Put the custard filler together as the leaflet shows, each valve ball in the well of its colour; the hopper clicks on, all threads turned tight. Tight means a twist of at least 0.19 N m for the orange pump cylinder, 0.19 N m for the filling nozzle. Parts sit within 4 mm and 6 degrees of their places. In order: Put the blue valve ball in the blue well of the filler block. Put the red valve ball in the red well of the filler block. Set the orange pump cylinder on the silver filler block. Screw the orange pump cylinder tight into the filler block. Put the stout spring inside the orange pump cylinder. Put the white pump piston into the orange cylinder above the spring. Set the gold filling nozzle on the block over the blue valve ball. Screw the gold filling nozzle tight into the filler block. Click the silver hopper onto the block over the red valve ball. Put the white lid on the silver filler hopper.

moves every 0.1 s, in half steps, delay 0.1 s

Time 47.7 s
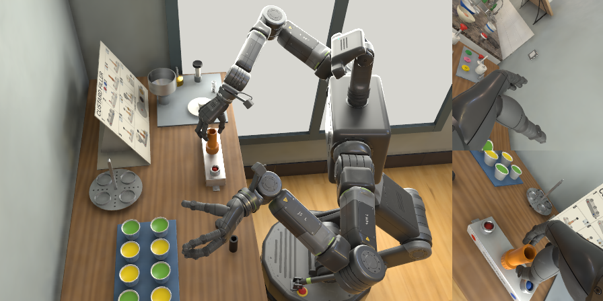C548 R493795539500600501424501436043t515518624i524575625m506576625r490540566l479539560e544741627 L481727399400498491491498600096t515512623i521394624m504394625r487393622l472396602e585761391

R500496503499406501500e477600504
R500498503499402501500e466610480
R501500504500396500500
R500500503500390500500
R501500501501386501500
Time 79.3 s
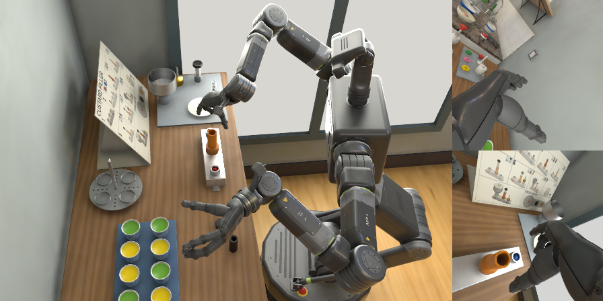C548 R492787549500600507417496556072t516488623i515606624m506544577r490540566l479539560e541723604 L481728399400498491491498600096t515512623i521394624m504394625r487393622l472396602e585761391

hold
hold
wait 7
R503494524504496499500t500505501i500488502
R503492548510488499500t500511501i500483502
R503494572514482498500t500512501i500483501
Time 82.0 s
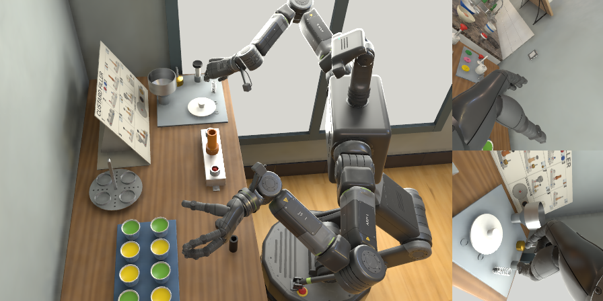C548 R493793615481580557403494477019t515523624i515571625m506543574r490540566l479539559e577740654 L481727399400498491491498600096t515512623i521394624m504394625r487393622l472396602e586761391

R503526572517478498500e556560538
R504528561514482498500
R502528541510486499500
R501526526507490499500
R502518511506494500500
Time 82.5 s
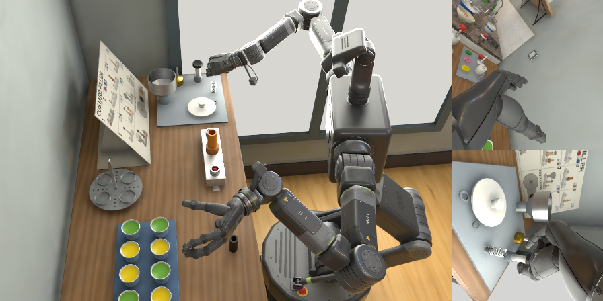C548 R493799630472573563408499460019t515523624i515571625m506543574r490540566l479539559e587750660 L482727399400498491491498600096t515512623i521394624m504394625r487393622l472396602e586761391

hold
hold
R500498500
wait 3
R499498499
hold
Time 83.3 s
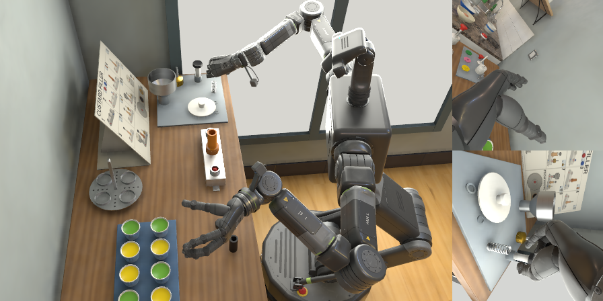C548 R493801631471572564409500459019t515523624i515571625m506543574r490540566l479539559e587751661 L481727399400498491491498600096t515512623i521394624m504394625r487393622l472396602e586761391

hold
hold
R499518501
R499536501
R499546501e491522502
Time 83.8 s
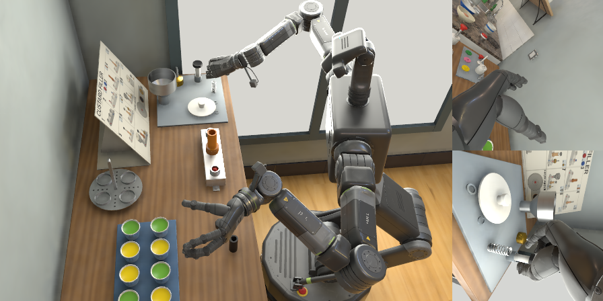C548 R493804630471572564409500459019t515523624i515571625m506543574r490540566l479539559e586752660 L482727399400498491491498600096t515512623i521394624m504394625r487393622l472396602e586761391

R500542503t500504500i500499500e493522504
R501536501t500506500i500496500e497518500
R501526501
R500514500t500505500i500496500
Rt500504500i500496500
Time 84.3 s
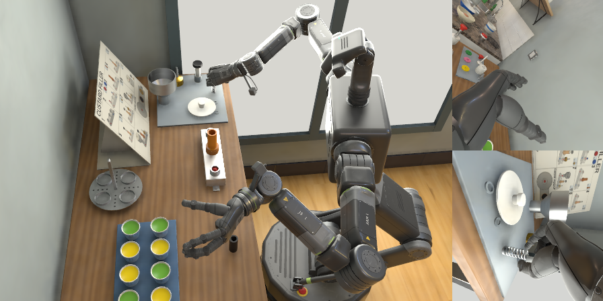C548 R492812631471572564409500459012t515528624i515568625m506543574r490540566l479539559e585755661 L481727399400498491491498600096t515512623i521394624m504394625r487393622l472396602e585761391

Rt500504500i500496500
Rt500504500i500496500
Rt500504500i500496500
Rt500503499i500497499
Rt501507498i501493498m500500498r500501498l500500498
Rt501511496i502489496m500500497r500500497l501500497
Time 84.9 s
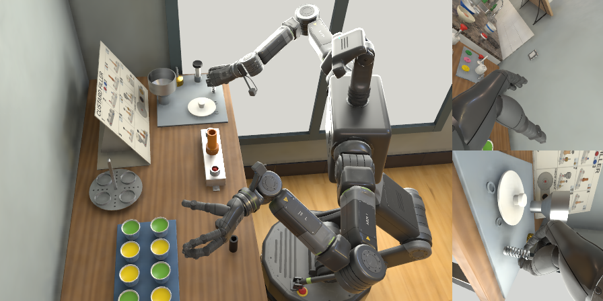C548 R492813630471572564409500459007t515532625i515564625m506543574r490540566l479539559e585755660 L481727399400498491491498600096t515512623i521394624m504394625r487393622l472396602e585761391

Rm500500497
R501488501t500511496i501489497m500500497r500500497l501501497
R501468501t501511497m500500497r500500497
R502448493500496500500m500500497l500500498
R503434479500492500500m500500497r500500497l500500498
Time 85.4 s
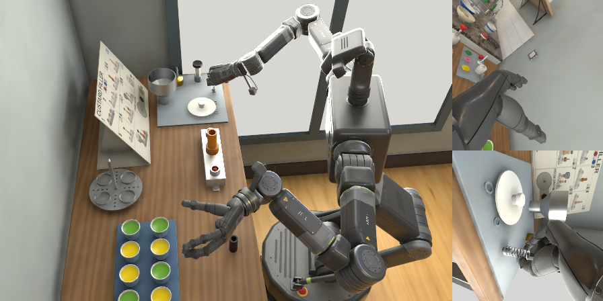C548 R492809631471572564409500459006t515533624i515563625m506544569r490540561l479540555e586754661 L481727399400498491491498600096t515512623i521394624m504394625r487393622l472396602e585761391

R502432455500484500500
R501436429500474500500m500500497r500501497l500501498
R502444409500468500500e484468491
R504450402500464500500m500500497r500501498l500501498e481464488
R504454400500462500500
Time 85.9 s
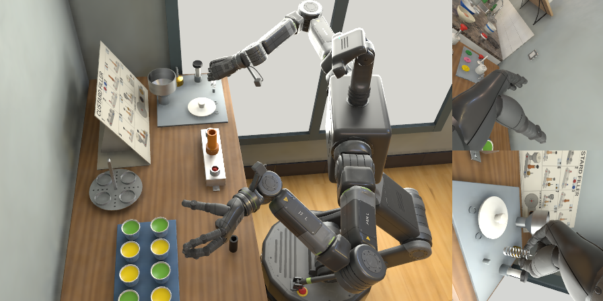C548 R492794615459571557418500442006t515533624i515563625m506544565r490541558l479540552e584748659 L481727399400498491491498600096t515512623i521394624m504394625r487393622l472396602e586761391

R504458400499460499500
R502460404499460499500m500501499r499501499l500501499
R502464407500460500500
R502466407499460501500e471472480
R502468407499460501500m500501499r500501499e470468476
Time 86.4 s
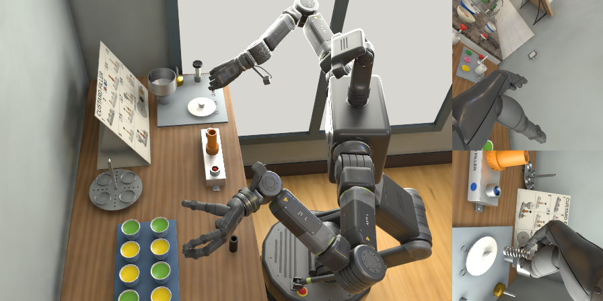C548 R493784590443572541442501418006t515533624i515563625m506545563r490542556l478542551e577741654 L481727399400498491491498600096t515512623i521394624m504394625r487393622l472396602e585761391

R501470405499460501500e466466471
R502474404500460500500
R503474401500460500500
R501476400500462500500
R500480404499466499500
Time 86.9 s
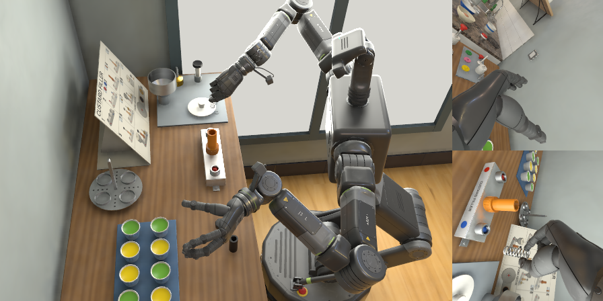C548 R493777565433571519473501404007t515533624i515563625m507545562r490543556l478542551e567734646 L481727399400498491491498600096t515512623i521394624m504394625r487393622l472396602e585761391

R501484411497468500500e456478454
R503492422499474501500
R502498434499478501500
R503508449500484500500
R501514465500488500500
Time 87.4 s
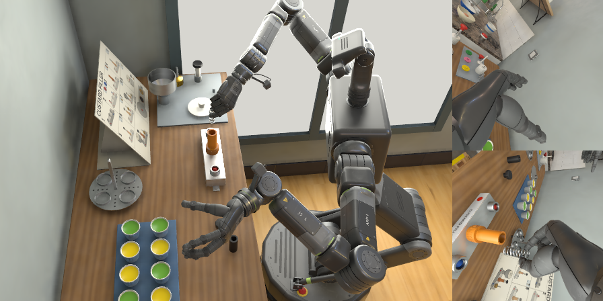C548 R493775545430572504494500400007t515533624i515563625m507545562r490543556l478542551e559730638 L481728399400498491491497600096t515512623i521394624m504394625r487393622l472396602e585761391

R501516480500492500500
R500508494499496501500
hold
hold
hold
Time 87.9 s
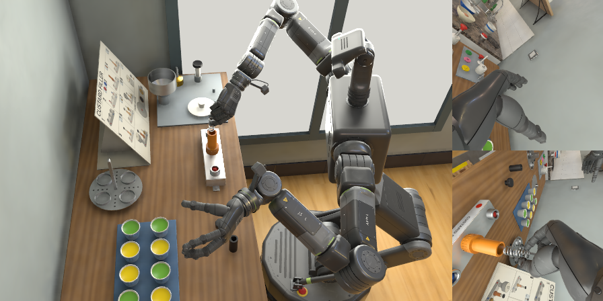C548 R493778540430571500500500400007t515533624i515563625m507545562r490543556l478542551e555731635 L481727399400498491491498600096t515512623i521394624m504394625r487393622l472396602e585761391

hold
hold
R503498503
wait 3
R503506503499500499500
R504512504496500498500
R503518506
R501518504
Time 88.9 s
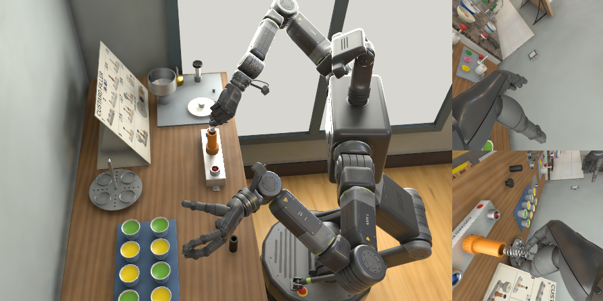C548 R493780540431572499500499400007t515533624i515563625m507545562r490543556l478542551e555733636 L481728399400498491491498600096t515512623i521394624m504394625r487393622l472396602e585761391

R501522501
R503526500
R503528500
R501528501e493510498
R500528503
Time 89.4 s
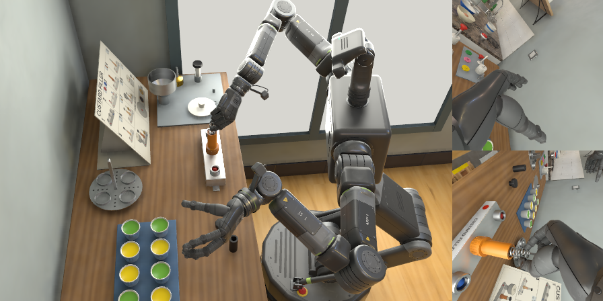C548 R493786540431572499500498400007t515533624i515563625m507545562r490543556l478542551e553737636 L481728399400498491491498600096t515512623i521394624m504394625r487393622l472396602e585761391

R501524501
R501516501
hold
hold
R503498503
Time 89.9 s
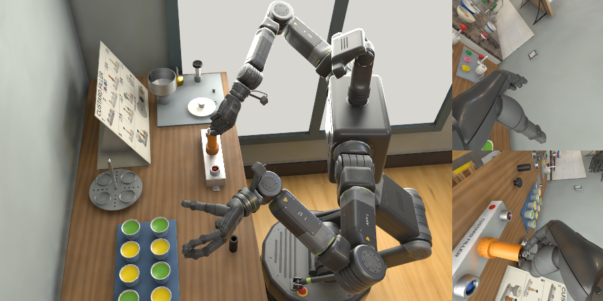C548 R493791540430572499500498400006t515533624i515564625m507545562r490543556l478542551e552739636 L481728399400498491491498600096t515512623i521394624m504394625r487393622l472396602e585761391

hold
Rt500506499i501494499
R501498501500498500500t500499500i500499500
Ri500501500
Rt500498500i500501500
Rt500498500i500502500
Rt500497500i500503500
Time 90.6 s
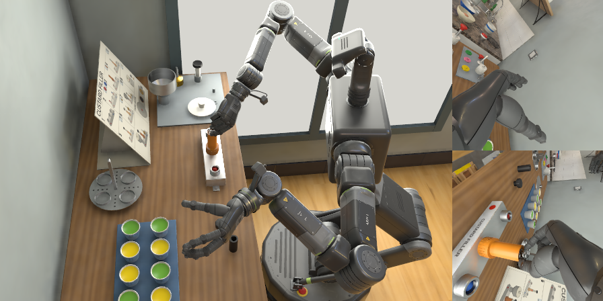C548 R493791540431572498501498400009t515531624i515565625m507545562r490543556l478542551e552739636 L481728399400498491491498600096t515512623i521394624m504394625r487393622l472396602e585761391

R501486501500502500500t500495500i500504500m500500501r500500501
R503464503t500489500i500509500m500499505r500498503l500499501
R499448520500502500500t500485500i500514500m500499506r500498506l501498505
R495450548500506500500t500486500m500500506r500499504l500498504
R490464579500510500500m500500506r500500503l501498506
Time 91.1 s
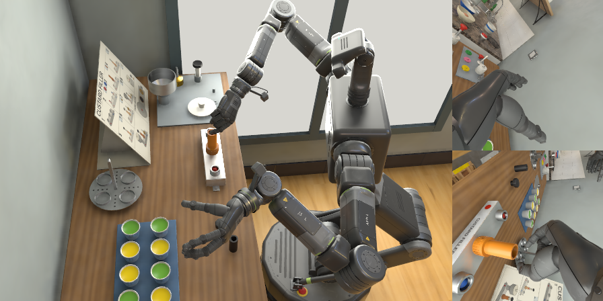C548 R493784542431572499500499400028t515518625i515577626m506544567r490541560l478540553e557734638 L481728399400498491491497600096t515512623i521394624m504394625r487393622l472396602e585761391

R487476600501512501500m500499505r500500502
R486486610501512501500m500499504l501500504e562512552
R485492613501514501500r500500502l500500502
R484494611501516501500r500500502
R484498611501516501500m500500501r500500502l500500501
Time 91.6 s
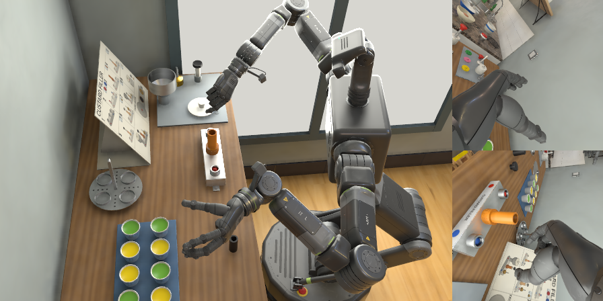C548 R489779567430571507489499401036t515512624i515581625m506544573r490541563l479539559e571739651 L481727399400498491491498600096t515512623i521394624m504394625r487393622l472396602e585761391

R484500611501516501500r500500502e553530535
R484502611501516501500e551526530
R486504610501518501500e547526525
R483504610501518501500e545526524
R484506611501518501500e541524519
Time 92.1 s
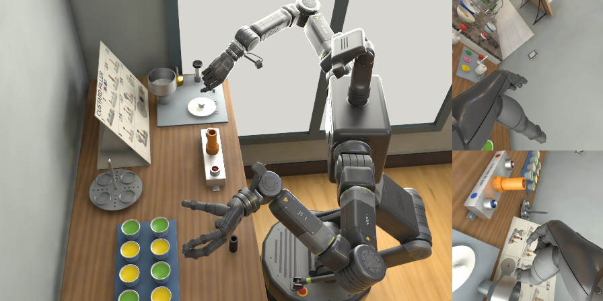C548 R485780594431570517475499403036t515511624i515582625m506544574r490541565l479539560e584746658 L481727399400498491491498600096t515512623i521394624m504394625r487393622l472396602e585761391

R484508611501516501500
R484510611501516501500
R483512610501516501500
R483514607501516501500
R484516605501516501500
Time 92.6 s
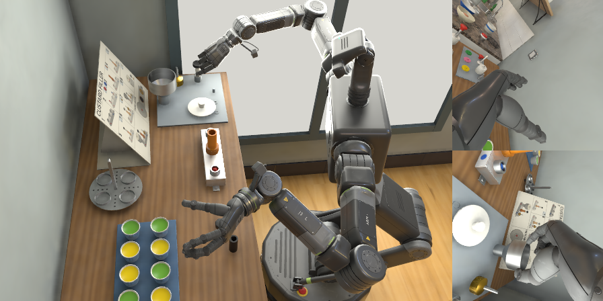C548 R480783622433569527462500407036t515511624i515582625m506544574r490541565l479539560e591752662 L481727399400498491491498600096t515512623i521394624m504394625r487393622l472396602e585761391

R486516598501514501500e514510504
R487518590501512501500e511508503
R489518577501510501500e504506502
R491522567500508500500
R493522549500506500500
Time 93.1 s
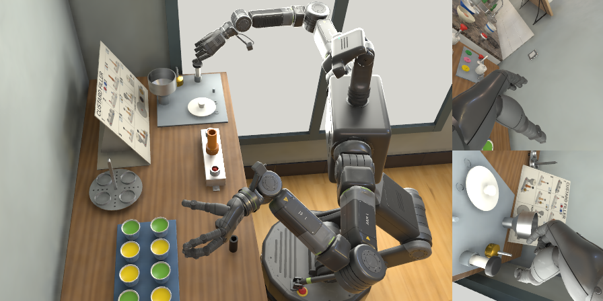C548 R477787644436568534453500412036t515511624i515582625m506544574r490541565l479539560e593754663 L481727399400498491491498600096t515512623i521394624m504394625r487393622l472396602e585761391

R495524534501504501500
R496520520501504501500
hold
hold
R501498499
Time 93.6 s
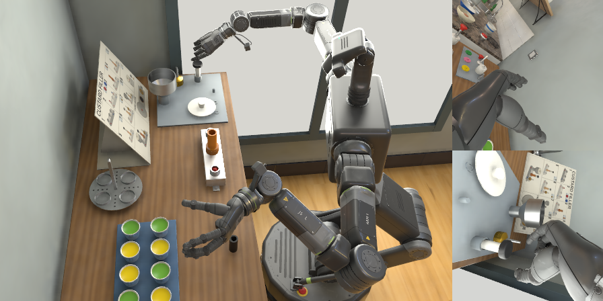C548 R476792651436568536450500413036t515511624i515582625m506544574r490541565l479539560e593756663 L481727399400498491491498600096t515512623i521394624m504394625r487393622l472396602e585761391

hold
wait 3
R500498497
hold
hold
hold
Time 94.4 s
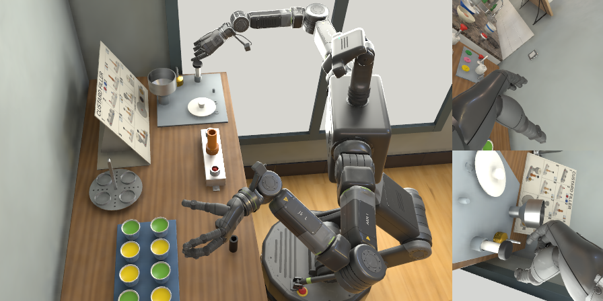C548 R476792650436568536450500413036t515511624i515582625m506544574r490541565l479539560e593756663 L481727399400498491491498600096t515512623i521394624m504394625r487393622l472396602e585761391

R500516500
R500534500
R500546500
R501542501t500503500i500497500
R501534501t500505500i500495500
R500526500
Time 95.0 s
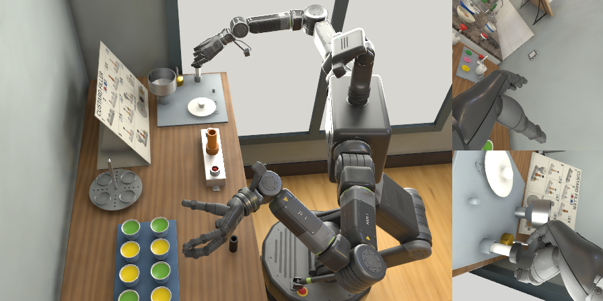C548 R476800650436568537450500413034t515513625i515580625m506544574r490541565l479539560e593758663 L481727399400498491491498600096t515512623i521394624m504394625r487393622l472396602e585761391

R501514499t500504500i500495500
Rt500504500i500495500
Rt500504500i500495500
Rt500504500i500495500
Rt500504500i500495500
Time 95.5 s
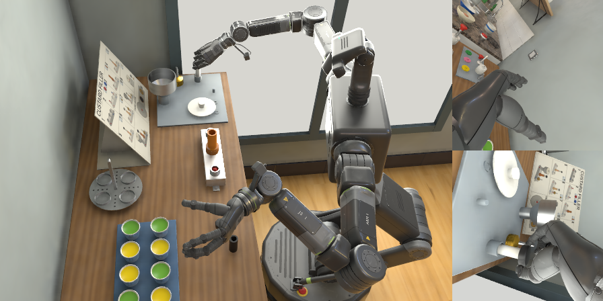C548 R476803650436568536450500413025t515519625i515573626m507544574r490541565l479539560e593758663 L481727399400498491491498600096t515512623i521394624m504394625r487393622l472396602e585761391

Rt500503499i500497499
Rt501507498i501492498m500500498r500500499l500500498
Rt501512497i501488497m500500497r500500497l501500497
Rt501513498i501487498
R500488500t501513498i502487497m500500497r500500497l501501497
R500466500t501513498i502487497m500500497r500500497
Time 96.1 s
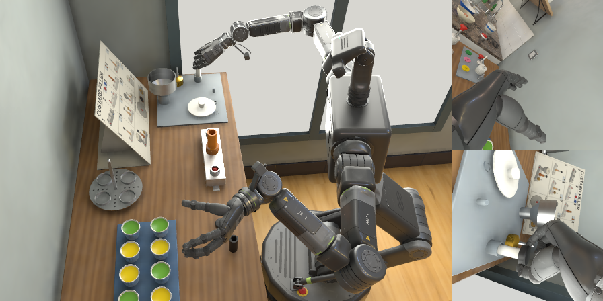C548 R476803650436568536450500413022t515520624i515571625m507544571r490541563l479539557e593758663 L481727399400498491491498600096t515512623i521394624m504394625r487393622l472396602e585761391

R502442496500498500500t501514498m500500497l500500498
R503422489500496500500i501487497m500500497r500500497l500500498e503478497 Le500500500
R506418465500492500500m500500497l500500498
R511422434500488500500m500500497r500501497l500501498
R515438409500486500500
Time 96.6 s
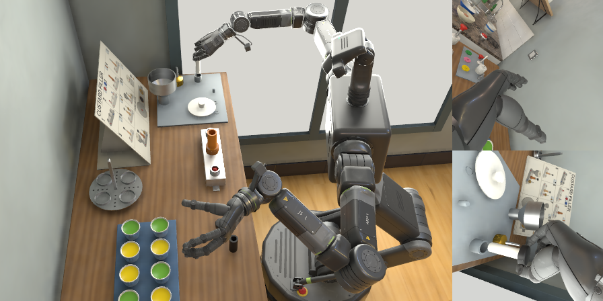C548 R476790648435568535453500412022t515520624i515570625m507544567r490540559l479540554e593755663 L481727399400498491491498600096t515512623i521394624m504394625r487393622l472396602e585761391

R517450396500484500500t500515497i502487497m500500497l500501498
R519460389500482500500r499501498e489476494
R520466388500480500500
R519468386500480500500m500501499l500501499
R519472386499480499500
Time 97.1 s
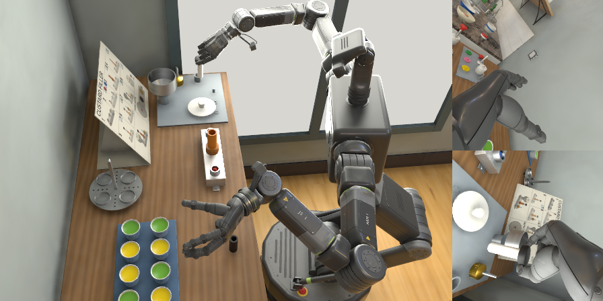C548 R481777620431568524467500406022t515520624i515570625m507544563r490542556l478541551e590749661 L481727399400498491491498600096t515512623i521394624m504394625r487393622l472396602e585761391

R517476388499480499500
R519478389500480500500e467472484
R519480386500478500500e463466480
R519480386499478501500e459464475
R519484386499480501500e458466474
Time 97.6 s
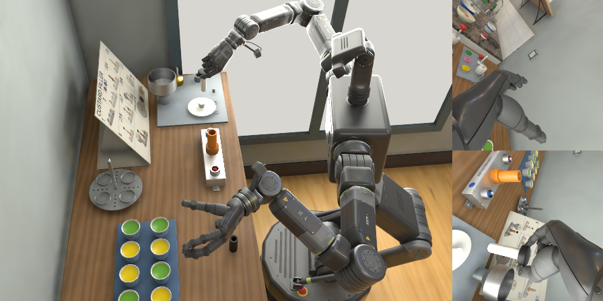C548 R485772591428568512484500401022t514520624i515570625m507545563r490542556l478542551e581742656 L481727399400498491491498600096t515512623i521394624m504394625r487393622l472396602e585761391

R519484386499480501500e454466469
R519486386500480500500e448466463
R517486388500480500500e446464457
R517490393500482500500e449464455
R517492402499484499500e453466454
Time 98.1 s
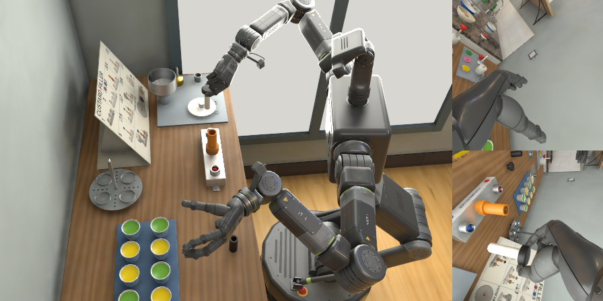C548 R490768562427568500500500400022t514520624i515570625m507545563r490542556l478542551e569733647 L481727399400498491491498600096t515512623i521394624m504394625r487393622l472396602e586761391

R516494416499488499500
R512496427499490501500
R512498441499492501500
R510502454499494501500
R506502471
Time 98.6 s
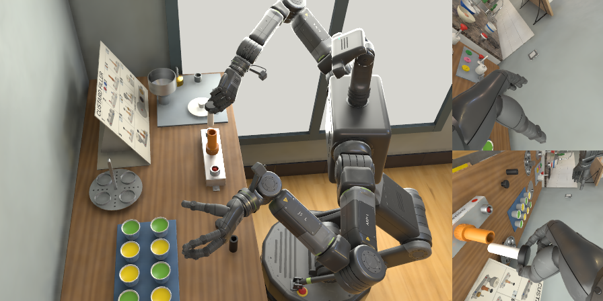C548 R493768543427568493510500400022t514520624i515570625m507545563r490542556l478542551e560728637 L481728399400498491491497600096t515512623i521394624m504394625r487393622l472396602e585761391

R505502488500498500500
hold
hold
hold
hold
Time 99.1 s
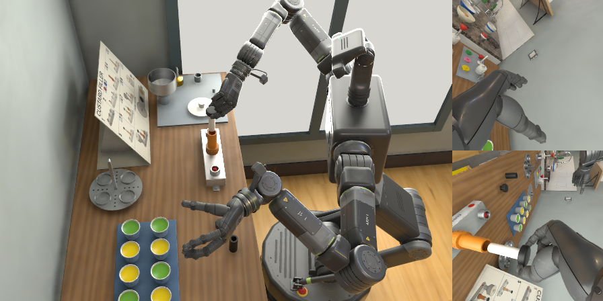C548 R493768540427568492511500401022t514520624i515570625m507545563r490542556l478542551e559727636 L481727399400498491491498600096t515512623i521394624m504394625r487393622l472396602e585761391

hold
R501498504
hold
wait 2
R503504500499500501500
R504512499
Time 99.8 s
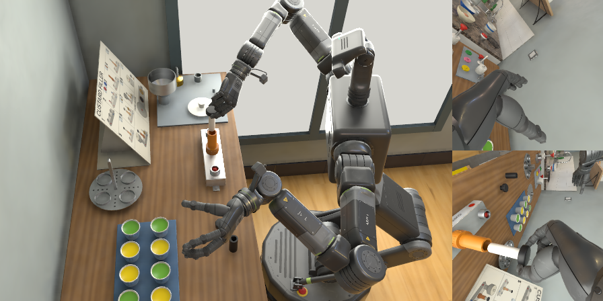C548 R493769540427568492511500401022t514520624i515570625m507545563r490542556l478542551e559727636 L481727399400498491491498600096t515512623i521394624m504394625r487393622l472396602e585761391

R506518500e500500500
R504518502
R501520501
R501526501t502515497r500501500
R501528501
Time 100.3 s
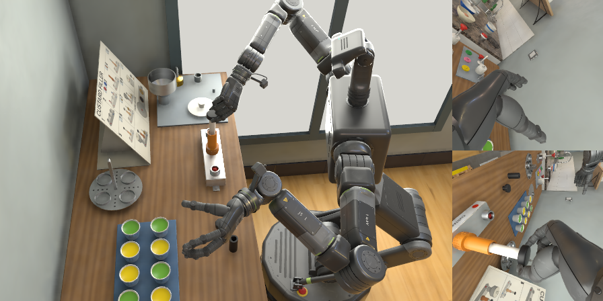C548 R494774540427568492511500401022t515520624i515570625m507545563r490542556l478542551e558729636 L481728399400498491491498600096t515512623i521394624m504394625r487393622l472396602e585761391

R503528503
R503528503e494508500
R501526501e494506500
R501518501e495504497
hold
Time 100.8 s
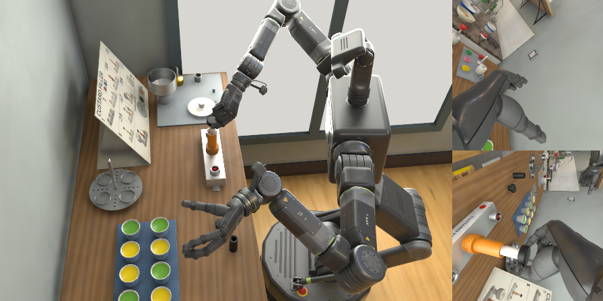C548 R494781540427568492511500401022t515520624i515570625m507545563r490543556l478542551e557731636 L481727399400498491491498600096t515512623i521394624m504394625r487393622l472396602e585761391

hold
hold
Rt501511498i501490498
R501498501499498501500t500504499i500497499
Rt500499500i500501500
Rt500499500i500501500
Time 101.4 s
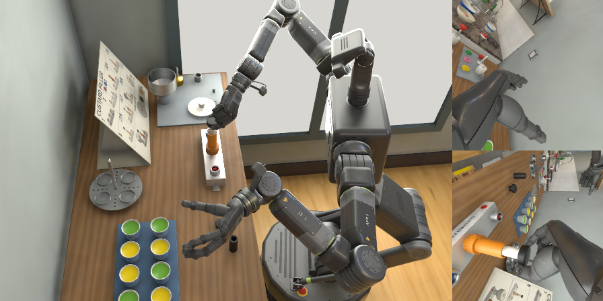C548 R494781540427567491512499401024t515519624i515572625m507545563r490543556l478542551e557731637 L481728399400498491491498600096t515512623i521394624m504394625r487393622l472396602e585761391

Rt500498500i500502500
R501496501500502500500t500498500i500502500
Rt500495500i500506500m500500502r500499501l500499501
R501494501t500494500i500507500m500499506r500497503
R503480503i500506500r500498506l501498505
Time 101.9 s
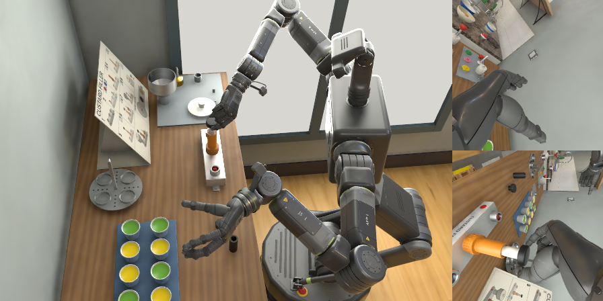C548 R494781539427567491511499401031t515514624i515578625m507544565r490541557l478541551e557731637 L481728399400498491491498600096t515512623i521394624m504394625r487393622l472396602e585761391

R501460504t500498500m500500506r500499506l501499503
R498448515497506497500i500502500m500500506r500500503l501499506
R491448526495510494500r500500502
R488460535493512495500r500500502l500499504
R488472535493512495500l500500502
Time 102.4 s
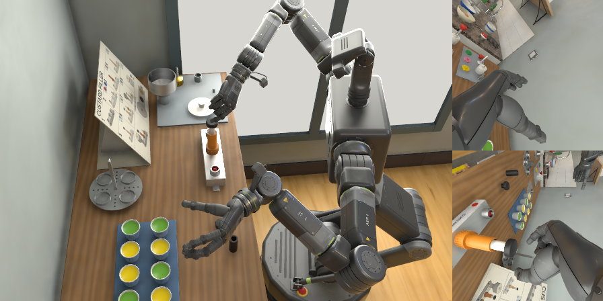C548 R492771543428569493506497400035t515512624i515581625m507544573r490540563l479540558e560728638 L481728399400498491491498600096t515512623i521394624m504394625r487393622l472396602e585761391

R493486522r500500502l500500501
Rm500500501r500500502
hold
R501500501
hold
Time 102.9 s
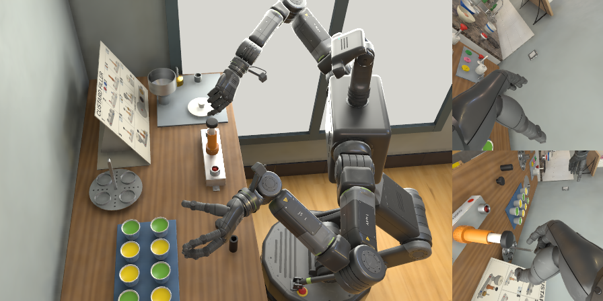C548 R491769546429570495502495400035t515512624i515581625m507544574r490540566l478539559e562729640 L481728399400498491491498600096t515512623i521394624m504394625r487393622l472396602e585761391

hold
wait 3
Rt500499500i501501500
Rt500494501i502507501m499501511
Rt500486501i505516501m498512533
Rt500480499i506521499m499541547
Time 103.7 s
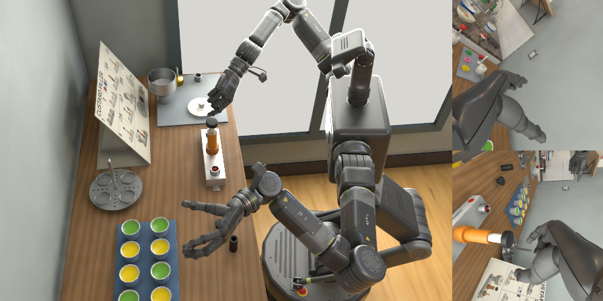C548 R491769546429570495502495400045t515506625i517589626m506544587r490540566l478539559e562729640 L481728399400498491491498600096t515512623i521394624m504394625r487393622l472396602e585761391

Rt500481497i506516498m500555538
Rt500488498i505510498m502547519
Rm501529503
Rm501513500
hold
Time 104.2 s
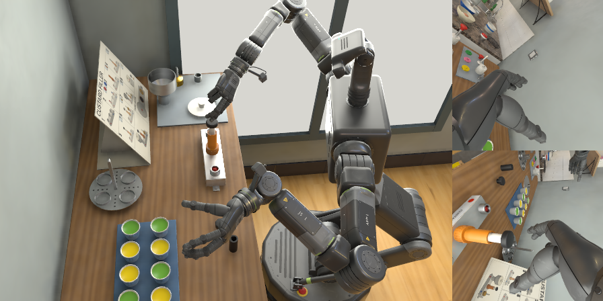C548 R491769546429570495502495400096t515488623i524607624m506604625r490540566l478539559e562729640 L481728399400498491491498600096t515512623i521394624m504394625r487393622l472396602e585761391

R498496515499504499500t500505501i500494501m500492500e508494503
R490492536496510496500t500511501i500489501m500488500
R478490563492518494500t500515501i500488501m500488500
R470492583488524489500t500514500i500488500m500489500
R465496599485528486500t500509500m500494500
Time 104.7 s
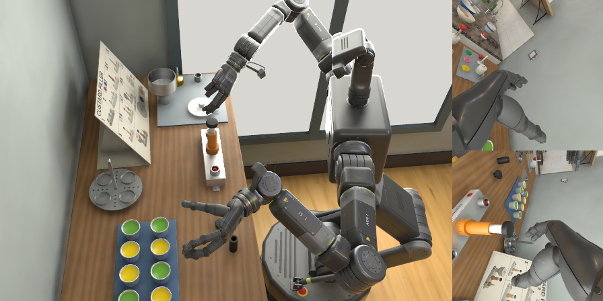C548 R488768554431572498494491401079t515500624i524595625m506594625r490540566l478539559e565730642 L481728399400498491491498600096t515512623i521394624m504394625r487393622l472396602e585761391

R462498604484532485500t500505500i500496500m500496500e532520530
R460502603484536485500t500504500i500498500m500498500
R462502598484536485500t500502500i500499500m500499500
R465504596484536485500t500507500i500496500m500497500r500500499
R465506593484536485500t500501500i500498500r500500501
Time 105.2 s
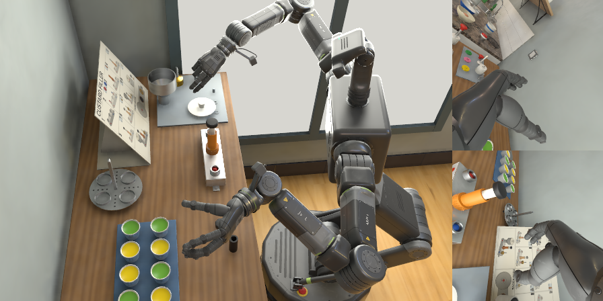C548 R478769581443582506462479410063t515509624i524587625m506588625r490540566l478539559e573736651 L481728399400498491491498600096t515512623i521394624m504394625r487393622l472396602e585761391

R467508592484536485500t500503500i500498500r500500501e512504508
R465508590484536485500t500498500i500498500m500498500r500500501
R465508590484534485500
R467512589484534485500i500499500
R467516589484536485500
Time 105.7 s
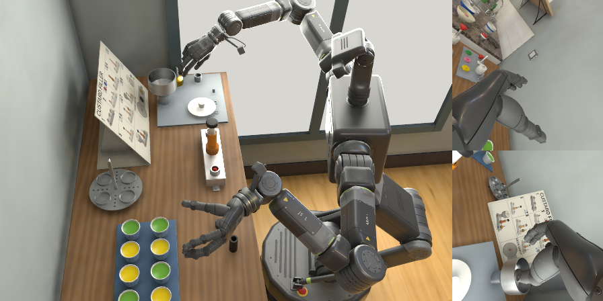C548 R469772603457590509434475429060t515510624i524584625m506585625r490540566l478539559e574739652 L481727399400498491491498600096t515512623i521394624m504394625r487393622l472396602e585761391

R467518589484536485500e492502497
R465520590484536485500e488504495
R465522590484536485500e485502492
R465530590484536485500
R465538593484536485500
